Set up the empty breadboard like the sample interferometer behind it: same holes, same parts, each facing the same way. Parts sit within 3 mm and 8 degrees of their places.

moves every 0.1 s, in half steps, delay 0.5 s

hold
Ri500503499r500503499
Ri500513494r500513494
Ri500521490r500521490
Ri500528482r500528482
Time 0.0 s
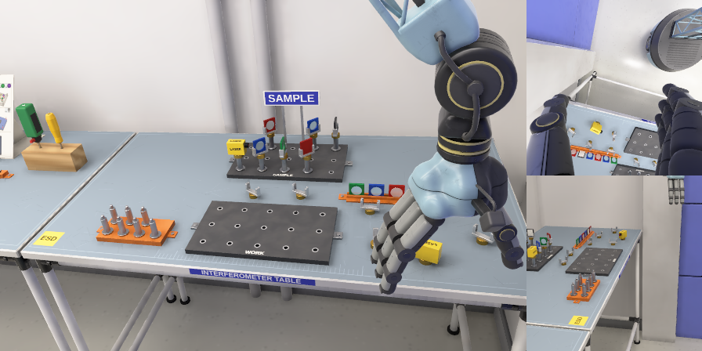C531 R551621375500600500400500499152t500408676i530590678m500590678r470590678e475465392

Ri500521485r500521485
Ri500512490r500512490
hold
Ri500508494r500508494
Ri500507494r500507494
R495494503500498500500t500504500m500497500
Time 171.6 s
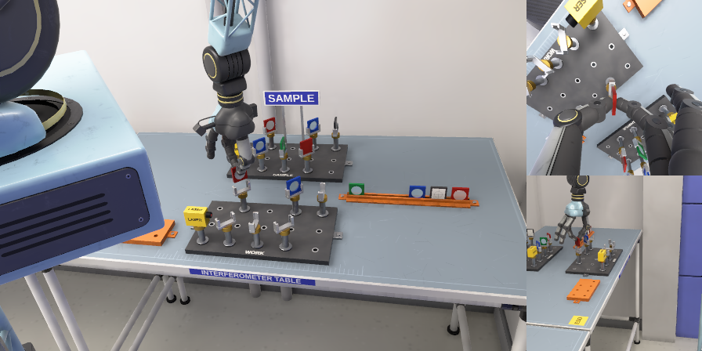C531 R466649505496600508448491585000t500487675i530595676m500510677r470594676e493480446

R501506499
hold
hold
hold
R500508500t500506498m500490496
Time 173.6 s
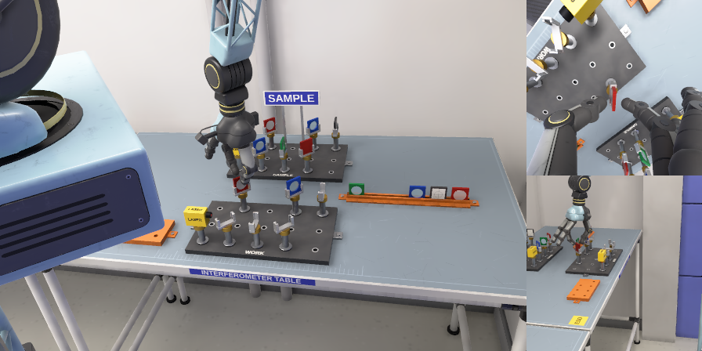C531 R467653505496600509448490585025t500475675i530615665m500523678r470615665e493484447

R615514509500530500500r500501499e558534468
R617516510500530500500i500504496e552538472
R617518510500530500500e550544475
R618518512500530500500e545544476
R617518510499530499500e541548478
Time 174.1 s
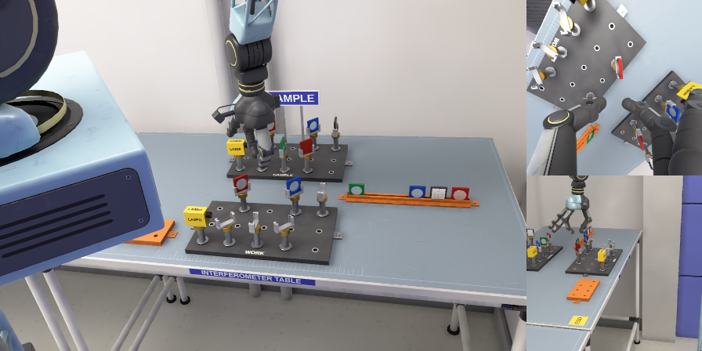C531 R486644507498600508467491594026t500474675i530622659m500524678r470624657e503479438

R615518512499530499500
R611524511500530500500
R605530511501528499500
R590544508501526499500
R568554507501522499500
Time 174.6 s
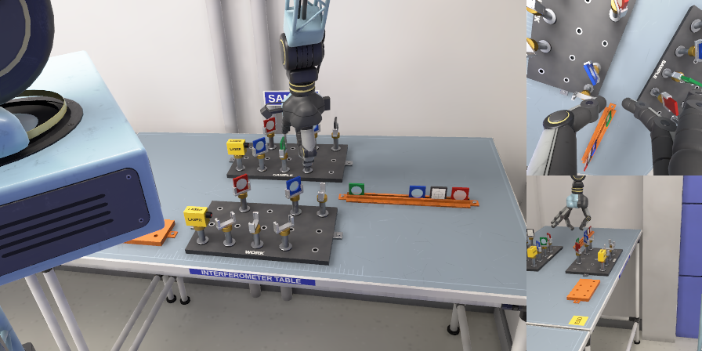C531 R513648510499600508490492599026t500474675i530622660m500524678r470624657e514487432

R543558503500518500500
R523552502501514499500
R507538501500508497500
R501522501
R499510501
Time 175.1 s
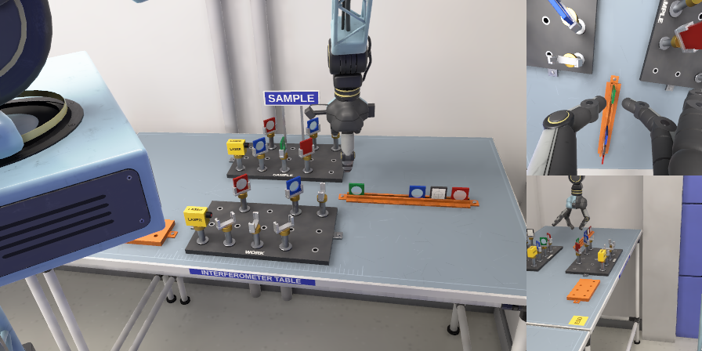C531 R538656512500600507515493599026t500474675i530622660m500524678r470624657e522502428

hold
R500500500
hold
hold
R500510500t500502500i500503497m500497500
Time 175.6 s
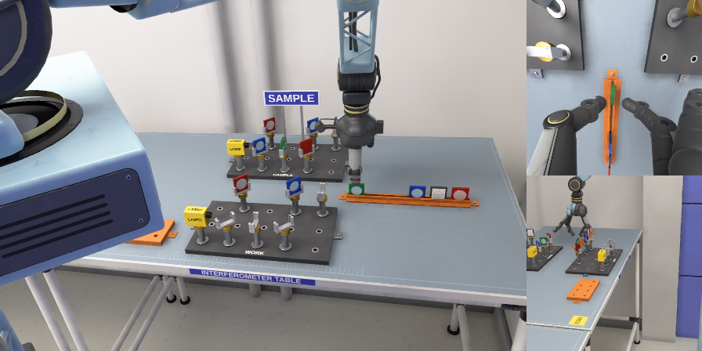C531 R543666513501600506523494597026t500474675i530622660m500524678r470624657e522514430

R500522497501500501500t500504500m500495500
R499530499
R499530499t500504500m500495500
R499522499t500504500m500495500
R501514499t500504500m500495500
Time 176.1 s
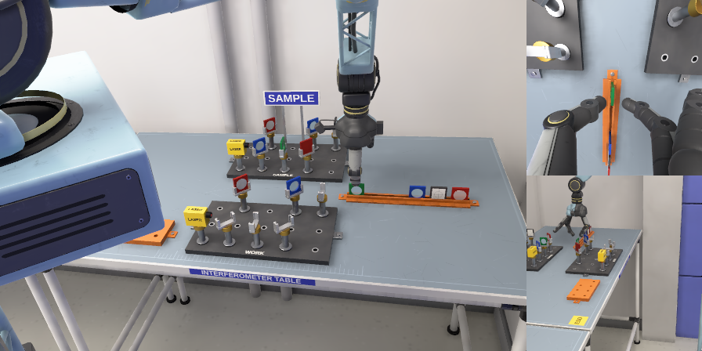C531 R543666513502600506523494597026t500474675i530622660m500524678r470624657e521514430

R500508500t500504501m500495500
R499506499t500504501m500495500
Rt500504500m500495500
R500502500t500505500m500495500
Rt500506500m500495500
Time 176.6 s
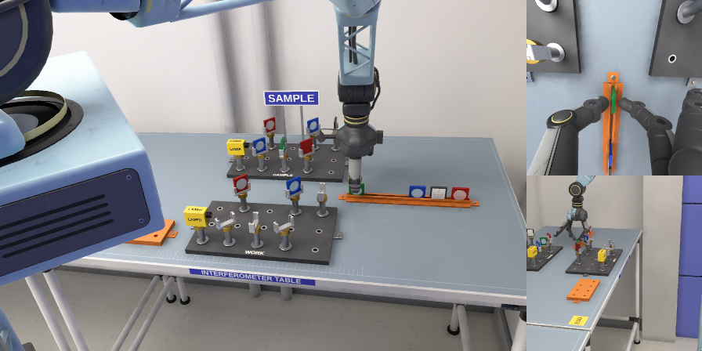C531 R543673513501600507523493597014t500479675i530621661m500517678r470624657e521520431

R500502500t500502499m500496498
Rt500506497i500501499m500488494r500495504
R500498497t500510495i500497502m500481490r500493506
R501484499t500513494i500494505m500480490r500492506
R500468500i500493505m500480490r500492506e508470494
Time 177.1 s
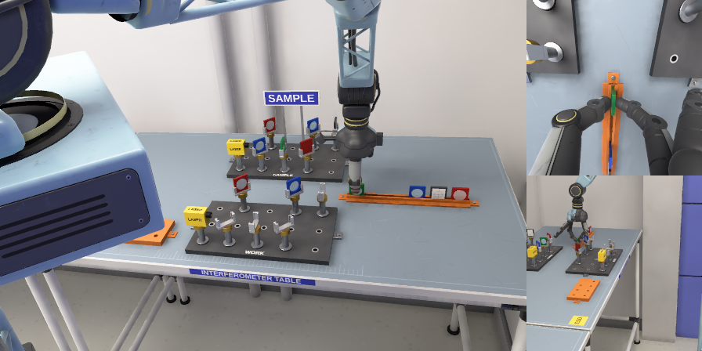C531 R543674513501600507523493597003t500484676i530621661m500511679r470624657e521521431

R499448499500506500500i500495503r500492506
R496432496500514500500i500496503r500492505
R485422489500526500500i500493504r500492505
R471424482500536500500i500493505r500492505
R457434473500540500500i500496502r500492505
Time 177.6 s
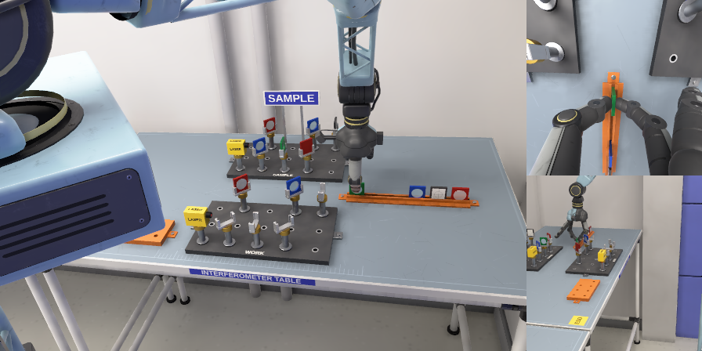C531 R543671513501600507523493597000t500486675i530613667m500509678r470616663e521519430

R447444466499540501500i500497502r500492504e469410510
R438458461499540501500i500502499r500492504e461418514
R437468457499540501500r500492504e453426520
R431478454499540501500e443432524
R429482453497542500500e439438526
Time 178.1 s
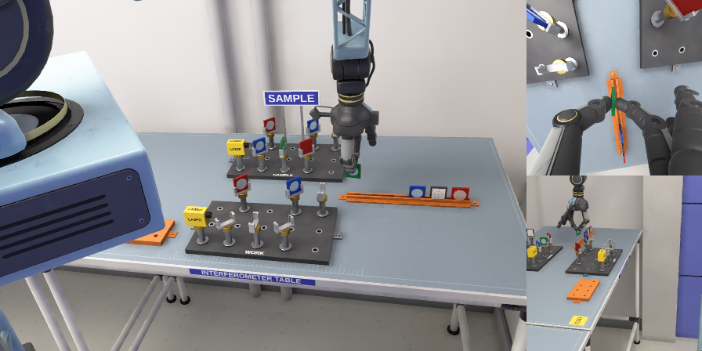C531 R539655510503600507542492590000t500486675i530606672m500509678r470606670e520502431

R431488451497542500500e434446529
R431488451499540499500e429452531
R429490453500540500500e427456531
R428490454500540500500
R429490453499540501500
